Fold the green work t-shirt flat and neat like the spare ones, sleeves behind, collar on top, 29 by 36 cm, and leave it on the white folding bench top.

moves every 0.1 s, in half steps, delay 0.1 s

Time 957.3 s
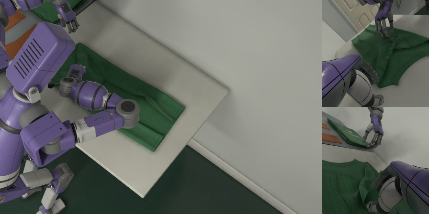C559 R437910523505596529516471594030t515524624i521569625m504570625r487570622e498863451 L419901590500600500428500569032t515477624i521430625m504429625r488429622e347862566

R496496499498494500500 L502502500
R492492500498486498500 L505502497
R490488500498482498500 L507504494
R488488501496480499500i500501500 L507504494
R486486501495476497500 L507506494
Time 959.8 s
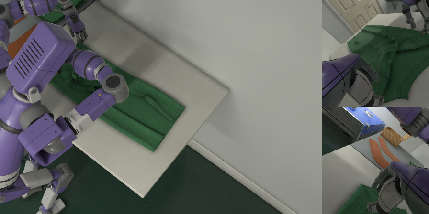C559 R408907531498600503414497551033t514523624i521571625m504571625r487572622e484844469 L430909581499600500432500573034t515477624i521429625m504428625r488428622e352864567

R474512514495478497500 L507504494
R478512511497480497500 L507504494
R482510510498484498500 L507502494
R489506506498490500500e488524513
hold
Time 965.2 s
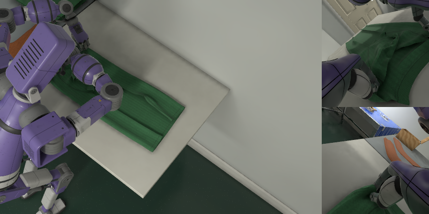C559 R406922533500600500406500534000t517543622i521559626m504558625r487553622e480869474 L435922575505600495433507574000t514448619i517443625m504450622r487450621e354870567

Lm501503499
hold
R502502500 L502502502
R502498500 L502496500t504484491r500501500
R503490497 L504490499
R503484497500502500500 L504484499
R505480497i498480492 L505480497500498502500
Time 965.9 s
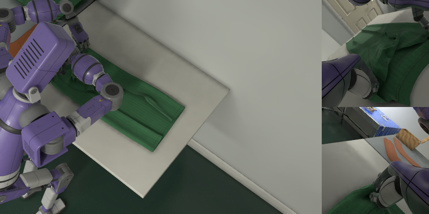C559 R406921533500600499406500534000t517543622i522559626m504558625r487552622e480869474 L435921575505600495433507574000t515449620i517442626m504450623r487450622e354870567

R505480497 L505480497
R505480497t501523489r500499499 L505480497
R503482497500502500500m500490495 L503482497502498500500
R502488498i495481492r500499500 L503488497
R502494498m501489495 L502494500r500498500
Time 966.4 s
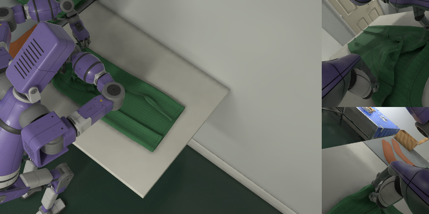C559 R407916532500600500406500535000t519543622i525558626m504558625r487551621e482866473 L437916574504600496432506573000t515449620i517442626m504450623r487451621e354868567

Rt501524488
Lr500499500
Lt503490495i503516494m500502499
Lt502498499i504511497m500499501
Lt500507502i503506499m499496502
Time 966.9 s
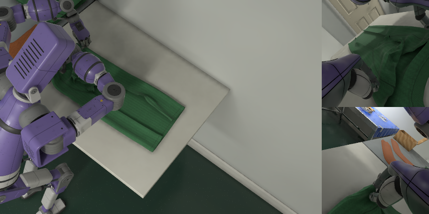C559 R407915532500600500407500536000t517543622i522559626m505557625r487551622e482866473 L437915574504600496432505573000t515449620i520443626m504450623r487449621e354868567

L500502500t500510503i500503500
Lt499509502
hold
Lt501498499i500503499m500501500
Lt500506502i500502500m500501501
Li500497500m500496500r500493500
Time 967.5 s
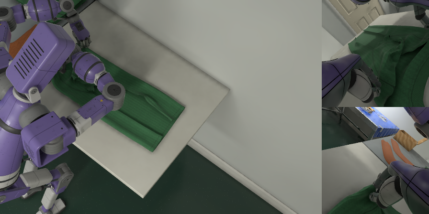C559 R407915532500600500407500536000t517543622i522559626m505557625r487551622e482866473 L437915574504600496432505573000t515458622i521446626m503446625r487449621e354868567

L498502500i500495500
L496502501498502500500
L492502502t500504500i500494500m501495500r500495500
L490502502498502498500t501502501i500498500m501497501r500497500
L488502503t501506501i500494500m500493501r500493500
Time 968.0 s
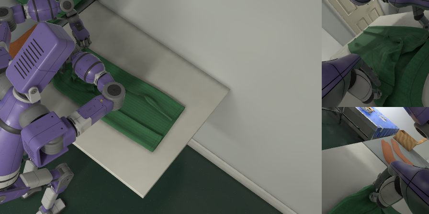C559 R407915532500600500407500536000t517543622i522559626m505557625r487551622e482866473 L436916575504600495432506573008t514465624i521441626m504442625r487442621e354868567

L488502503498500498500t500502500i500498499m500498500r500497500
L490502502498500498500t500507500i500493500m500494500r500493500
L490502502t500501500i500499500m500499500r500499500
L492504502500502498500t500505500i500495500m500495500r500495500
L492508502t500506500i500494500m500494500r500494500
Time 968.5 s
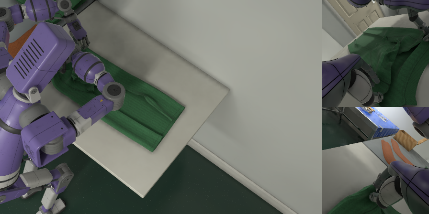C559 R407915532500600500407500536000t517543622i522559626m505557625r487551622e482866473 L433916575505600494432508573022t515472625i521435626m504435626r487434621e352868567

L496512501
L498514500
L500514500
L500514500
L500514500
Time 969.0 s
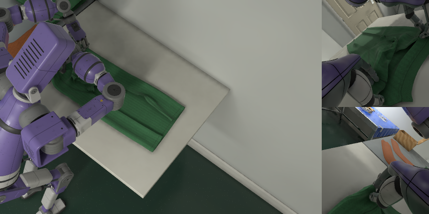C559 R407915532500600500407500536000t517543622i522559626m505557625r487551622e482866473 L432919575506600494433509574034t515477625i521429626m504429626r487428621e351869566

L500514500
L500512500
L500510500
hold
hold
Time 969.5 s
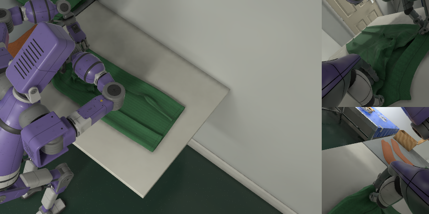C559 R407915532500600500407500536000t517543622i522559626m505557625r487551622e482866473 L432921575506600494433508574034t515478624i521429626m504429626r487428621e351870566

L502506500498500498500t500498500i500502500m500502500r500502500
Lt501494499i500503499m500502499r500507500
L503508497498500498500t501486497i500507498m500504498
L503506495496500499500t502479494i500511497m500506498
L503504495495500497500t503475491i499514496m500508498
Lt502481493i499512497m500507499r500502500
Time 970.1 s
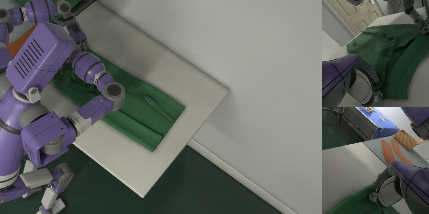C559 R407915532500600500407500536000t517543622i522559626m505557625r487551622e482866473 L433922575507599492433510574015t516464621i521436624m504433624r487434621e351871566

L502502498497500497500t501488496i500509498m500506499r500503500
L502502498497500497500t501488495i500511497m500505499r500504500
L503502497495500497500t501487495i500512497m500506499r500505500
L503500497495500497500t501486494i499513496r500504500
L503502497495500495500m500505499r500504500
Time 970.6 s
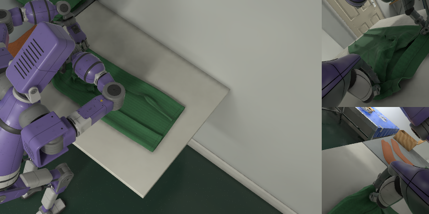C559 R407915532500600500407500536000t517543622i522559626m505557625r487551622e482866473 L434922574510599489433514573000t517455620i521441624m504441623r487439621e351872566

L502502498495500495500t501484493i499514495m501505499r500503500
L502502498495500495500t502483492i500515494m501505498r500503500
L503502497495500497500i500516494m500506498
L503502497t501482491i499517494r500502500
L503502497t501482491
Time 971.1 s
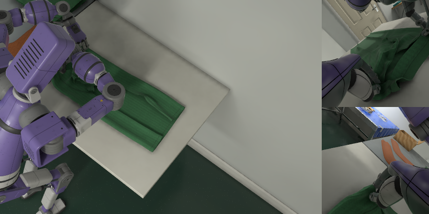C559 R407915532500600500407500536000t517543622i522559626m505557625r487551622e482866473 L434922573514598485434520572000t518454620i522441624m504444623r487444622e351873566

Lm501505498r500502500
L502502498i499517493m501505498
Lt502481490
Lm500505498
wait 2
R505496497 L509488496500498500500i500518493
R510492492500502500500 L517476492502496502500
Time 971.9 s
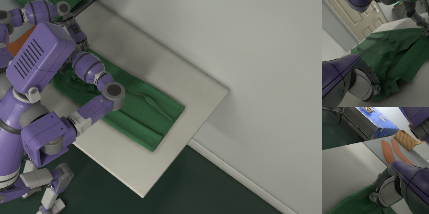C559 R407915532500600500407500536000t517543622i522559626m505557625r487551622e482866473 L435922573514598485434521572000t517455621i520441625m504445623r487446622e351873566

R517488486500504500500 L526464486502496502500t502480491r500501500
R523482483 L529460481503496503500m500505498
R532470479500502500500 L534452476505496503500t501480490
R537460473500502500500 L539448473505496505500t501480490i497519493m501506498r500501500
R541450473500504500500e531468463 L543442470505496505500
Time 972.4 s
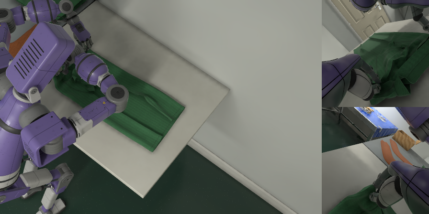C559 R412911528500600500407500538000t517543622i522559626m505557625r487551622e487864468 L441913569512598488431517571000t518454621i523441625m504446623r487447622e354870567

R541446473498504500500 L546438467505496505500r500501500
R543440472498504500500 L546436467505496505500t501478489i498519492m500506497r500501500
R544440468498504498500 L546438467505496505500r500501500
R546436467500504498500 L547438469505494505500t502478489i499520492r500501500
R548434467500504500500 L546436467505494505500
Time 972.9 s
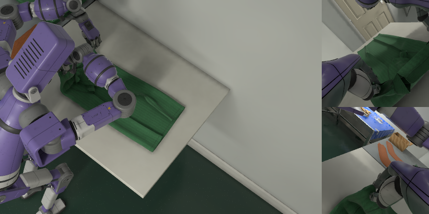C559 R423897521500600500409500541000t517543622i522559626m505557625r487551622e494856458 L452898562508599493428511569000t516454622i520441626m504447624r487449622e363864568

R548434467500504500500e522466452 L546436467505496505500r500501500e549458498
R549436469498506500500e518464453 L546438467505496505500t502477488m501507497
R549436469 L549436469505496505500
R547436469498504500500 L548438467505496505500
R546438467500504500500 L546440467505496505500
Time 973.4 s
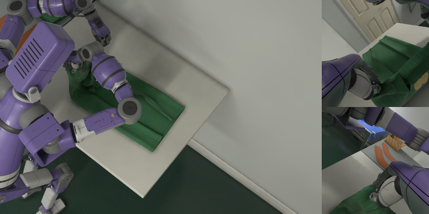C559 R435881513500600500411500545000t517543622i522559626m505557625r487551622e500849446 L464882554503600497425504566000t517454622i522442626m504447624r487450622e376854567

R546438467500506500500 L545440470503494503500
R548438467 L547438469502494502500
R547440469498504500500 L547440469
R547440469498504498500e504472460 L545444470500496500500
R547442469500506498500 L545444470500496500500
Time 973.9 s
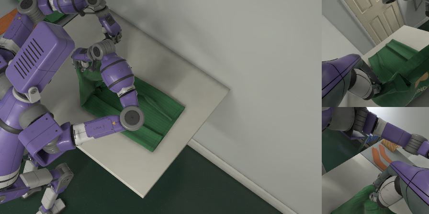C559 R447865505500600500412500548000t517543622i522559626m505557625r487551622e502844435 L476866546500600500422500563000t517454622i522442626m504447624r487450622e390844562

R545446470 L543448470500496500500
R543454470500504500500 L541454471502496500500
R539462473498504500500 L539462473500496500500
R536468476498504500500 L536470476500496500500
R532474479 L532476479500496498500
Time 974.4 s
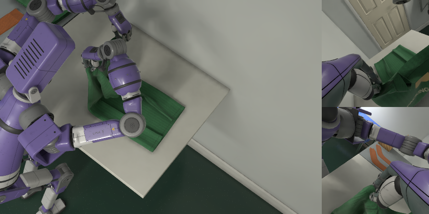C559 R459852497500600500414500552000t517543622i522559626m505557625r487551622e503839427 L487854538499600500420500560000t517454622i522442626m504447624r487450622e402836554

R531482481500502500500 L529482481
R525490484 L523490485502498500500
R520494488500502498500 L519494486502498500500
R510498492e499492486 L511498494500498500500
Re498492492
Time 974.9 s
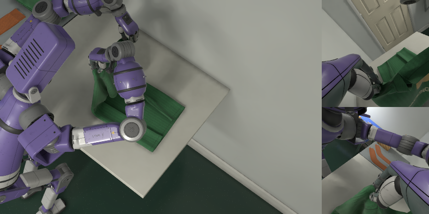C559 R466848493500600500415500553000t517543622i522559626m505557625r487551622e503839423 L493850534500600500419500558000t517454622i522442626m504447624r487450622e409832549

hold
hold
hold
hold
hold
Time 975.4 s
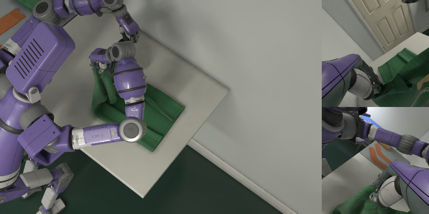C559 R466848492500600500415501553000t517543622i522559626m505557625r487551622e503838422 L494850534500600500418500558000t517454622i522442626m504447624r487450622e410832548

hold
hold
hold
hold
hold
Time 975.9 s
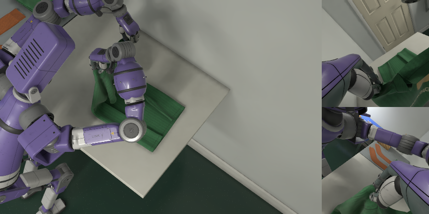C559 R466848492500600500415501553000t517543622i522559626m505557625r487551622e503838422 L494850534500600500418500558000t517454622i522442626m504447624r487450622e410832548

hold
hold
hold
hold
hold
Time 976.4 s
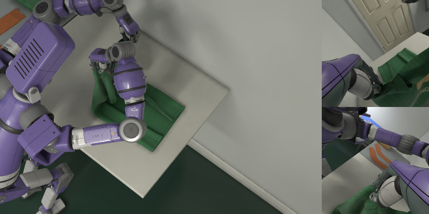C559 R466848492500600500415501553000t517543622i522559626m505557625r487551622e503838422 L494850534500600500418500558000t517454622i522442626m504447624r487450622e410832548

hold
hold
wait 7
R498500502 L498500500
R497500505 L497500503 B500498500
R495500507 L495500505 B500497500
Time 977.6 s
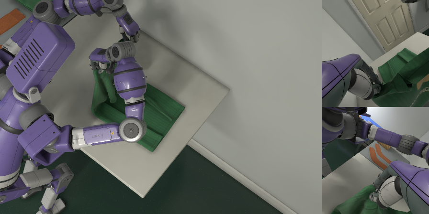C559 R466848492500600500415501553000t517543622i522559626m505557625r487551622e503838422 L494850534500600500418500558000t517454622i522442626m504447624r487450622e409832548

R495500505 L495500507 B500495500
R493498508 L493500508 B500494500
R492498510 L492500510 B500493500
R490500512 L490500510 B500493500
R488500513 L488500513 B500492500
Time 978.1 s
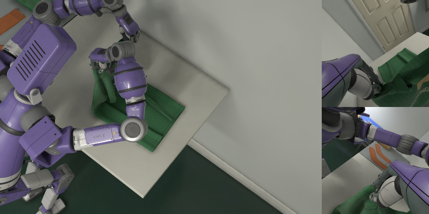C559 R466848492500600500415501553000t517543622i522559626m505557625r487551622e504837422 L494850534500600500418500558000t517454622i522442626m504447624r487450622e410833548

R486500513 L487500515 B500491500
R487500515 L487500517 B500489500
R485500518 L487498517 B500488500
R485500518 L485498518 B500488500
R484500520 L482500520 B500487500
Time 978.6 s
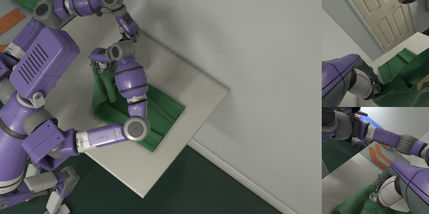C559 R466848492500600500415501553000t517543622i522559626m505557625r487551622e507837422 L494850534500600500418500558000t517454622i522442626m504447624r487450622e410833546

R480500523 L480500523 B500486500
R480500523 L482500522 B500485501
R480500523 L480500521 B500485501
R478500523e492488520 L479500525 B500484500
R479500525 L477500525 B500483500
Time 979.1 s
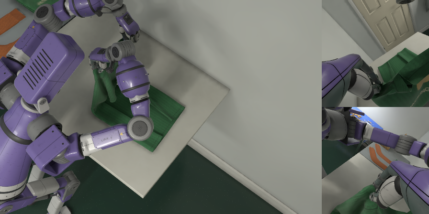C559 R466848493500600500415501553000t517543622i522559626m505557625r487551622e510836423 L494850534500600500418500558000t517454622i522442626m504447624r487450622e410834544

R479500525 L479500525 B500483500
R477500525 L479500525 B500482500
R475498528500502502500 L477500527 B499482500
R477500527 L475500528 B499482500
R477500525 L475500526 B500482500
